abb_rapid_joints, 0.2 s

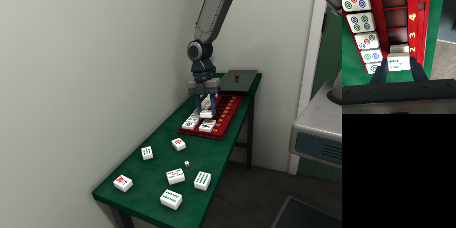R joints -18 38 -3 115 15 34 76, 476 142 74, -11 8 -99, -95 -29 8, 45. Torso joints 540. Camera 52 693 421, 68 -59 -44, -70 -70 -14
MoveAbsJ [-18.4,37.7,-3.4,114.7,15.4,33.5,75.8], vmax, fine, tool0;
g_MoveTo 44.9;
Set_torso [539.7];

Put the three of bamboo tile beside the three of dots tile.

MoveAbsJ [-13.9,39.0,-3.3,114.9,15.2,32.7,71.1], vmax, fine, tool0;
g_MoveTo 36.2;
